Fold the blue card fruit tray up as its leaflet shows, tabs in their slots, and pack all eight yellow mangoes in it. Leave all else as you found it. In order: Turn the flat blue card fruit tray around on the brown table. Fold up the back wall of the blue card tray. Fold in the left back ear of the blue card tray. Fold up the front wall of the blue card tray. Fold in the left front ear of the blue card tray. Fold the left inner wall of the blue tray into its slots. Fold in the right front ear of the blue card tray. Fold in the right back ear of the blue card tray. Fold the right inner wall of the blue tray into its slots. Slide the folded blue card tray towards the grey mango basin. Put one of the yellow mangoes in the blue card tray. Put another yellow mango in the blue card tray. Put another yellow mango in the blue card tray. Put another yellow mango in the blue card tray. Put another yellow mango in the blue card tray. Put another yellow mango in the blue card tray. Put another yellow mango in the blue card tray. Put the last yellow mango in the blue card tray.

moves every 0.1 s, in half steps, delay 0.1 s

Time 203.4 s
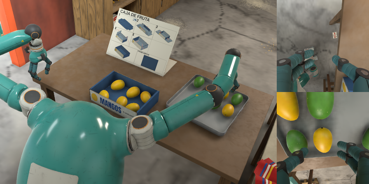C541 R631743548514597520420500560063t500459646i512539647m488539647e586692471 L392723537500600500556500583039t500529645i512473646m488473646e332687498

hold
R499500502
hold
R499504502t500503500i500497500m500497500
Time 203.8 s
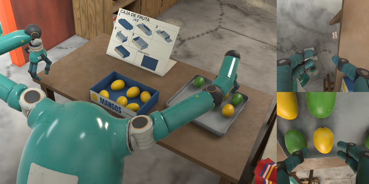C541 R631744549516597521420500560063t500459646i512539647m488539647e586693471 L392723537500600500556500583039t500529645i512473646m488473646e332687498

R499528502500496500500t500505500i500495500m500495500
R498556506500492500500
R500554506500494500500t500505500i500495500m500495500
R500536504t500505500i500495500m500495500
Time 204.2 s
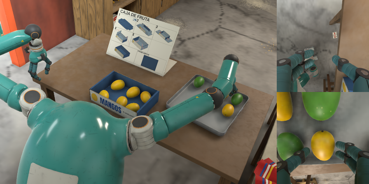C541 R631752549515597521418501557054t500464646i512535647m488535647e587695471 L392723537500600500556500583039t500529645i512473646m488473646e332687498

R502516501t500505500i500499500m500495500
R500506500t500500499m500495500
Rt500502499i500497499m500499499
Rt500508499i500493499m500495499
Rt500514497i500490498m500492498
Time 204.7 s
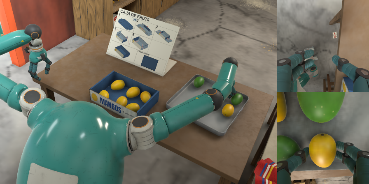C541 R631755550515597521418500557050t500465645i512533647m488531647e587698471 L392723537500600500556500583039t500529645i512473646m488473646e332687498

R500496500t500515497i500490498m500490498
R497460497t500514497i500489498m500490498
R493414491m500489498e496458488
R484396486i500489498e497452484
R471406485501500503500e499456480
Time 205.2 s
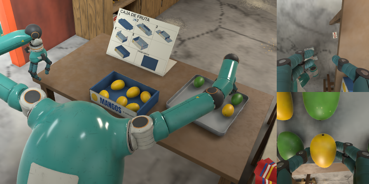C541 R631746549515597521418500557045t500469645i512532647m488530646e587693470 L393723537500600500556500583039t500529645i512473646m488473646e332687498

R441438487502504505500
R408466483504506508500
R385486481505508508500
R377496482505510508500
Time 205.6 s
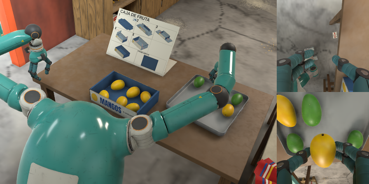C541 R618732546513597523419497559044t500469645i512531647m488530646e589686462 L392723537500600500556500583039t500529645i512473646m488473646e332687498

R370500482505510510500
R370500483505510510500
R372500482505510510500e501488481
R370500482507510511500
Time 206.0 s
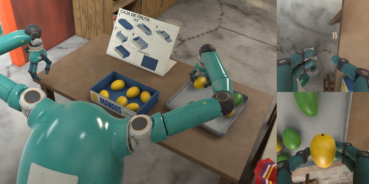C541 R590731542509596527424489564044t500469645i512531647m488529646e591685452 L392723537500600500556500583039t500529645i512473646m488473646e332687498

R370500482507510511500
R372502482505510510500
R371502484505508510500
R370500483505508510500e486484531
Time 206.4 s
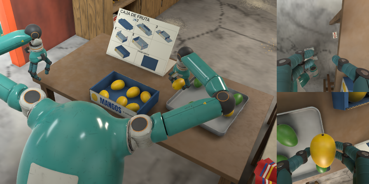C541 R562731538505595531430481569044t500469645i512531647m488529646e590683452 L392723537500600500556500583039t500529645i512473646m488473646e332687498

R371500484507510511500e481480540
R374500483507510511500e476480549
R372500482505510510500e469478559
R376502484505510508500e460476566
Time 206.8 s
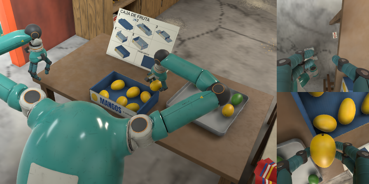C541 R533731534500593536437472573044t500469645i512531647m488529646e586679461 L392723537500600500556500583039t500529645i512473646m488473646e332687498

R399522486505508508500
R429546491504506506500
R463572495
R487590500
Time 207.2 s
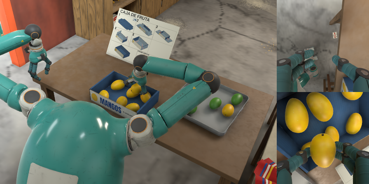C541 R511736531498592539443467575044t500469645i512531647m488529646e579677474 L392723537500600500556500583039t500529645i512473646m488473646e332687498

R500582500
R500564500e501524513
R501534498
R503512499499500502500
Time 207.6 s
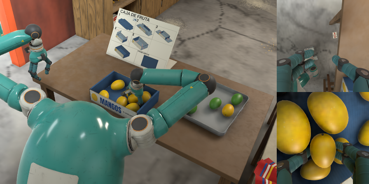C541 R509753531497592539443466575044t500469645i512531647m488529646e578684480 L393723537500600500556500583039t500529645i512473646m488473646e332687498

R502504501499500502500
hold
Rt500509498i500492498m500492498
R501500498t500504500i500497500m500497500
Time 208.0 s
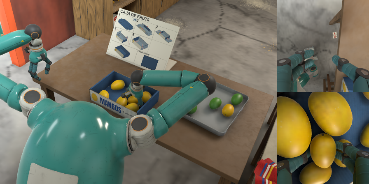C541 R509755531496592539444466575044t500469645i512531646m488529646e578684480 L392723537500600500556500583039t500529645i512473646m488473646e332687498

R501498498t500499500i500501500m500501500
R501496496t500498500i500502500m500502500
R501488496t500497500i500503500m500503500
R502454488t500497500i500504500m500504500
